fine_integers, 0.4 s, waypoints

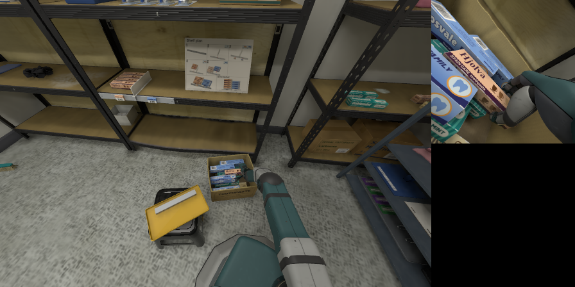R 612 389 109, 19 2 -98, 74 65 15, 41, tips 16 18 124, 21 74 125, 4 74 126. Base. Head 35 49. Camera 4 218 1129, 54 38 -75, 58 -81 0
61234,38910,10917,12349,27065,1365,4093,1550,1832,12425,2133,7401,12542,429,7449,12558,0,0,0,6182,8489

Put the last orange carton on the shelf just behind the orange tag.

61588,38578,10910,12278,27072,1358,5043,1568,1240,12444,2131,7983,12552,428,8009,12577,2,0,0,6048,8489
